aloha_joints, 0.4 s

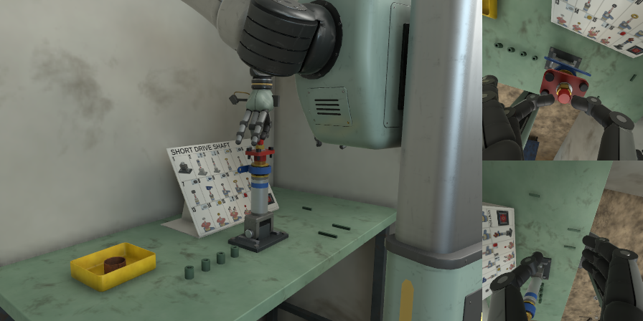R joints 132 53 -133 120 -72 17 -61, 457 -309 279, 0 0 -100, -85 -53 0, 63, tips 0 -41 144, 23 40 146, 0 40 146, -23 39 147. L joints 120 9 -109 108 -69 23 -50, 449 -8 303, 2 1 -100, 53 -85 0, 23, tips 0 21 129, 23 -98 133, 0 -19 131, -23 -98 133. Torso joints 749. Base. Camera -437 635 423, 83 -54 -16, -55 -84 0
[2.102, 0.161, -1.895, 1.885, -1.202, 0.403, -0.864, 0.18, 0.000, 0.021, 0.129, 0.023, -0.098, 0.133, 0.000, -0.019, 0.131, -0.023, -0.098, 0.133, 2.309, 0.930, -2.315, 2.095, -1.258, 0.296, -1.072, 0.50, 0.000, -0.041, 0.144, 0.023, 0.040, 0.146, 0.000, 0.040, 0.146, -0.023, 0.039, 0.147, 0.749, 0.000, 0.000, 0.000]

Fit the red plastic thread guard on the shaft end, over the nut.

[2.133, 0.168, -1.871, 1.885, -1.223, 0.441, -0.867, 0.19, 0.000, 0.022, 0.129, 0.023, -0.103, 0.128, 0.000, -0.021, 0.131, -0.023, -0.102, 0.130, 2.310, 0.931, -2.314, 2.096, -1.258, 0.296, -1.072, 0.51, 0.000, -0.042, 0.145, 0.023, 0.040, 0.146, 0.000, 0.040, 0.146, -0.023, 0.040, 0.147, 0.749, 0.000, 0.000, 0.000]
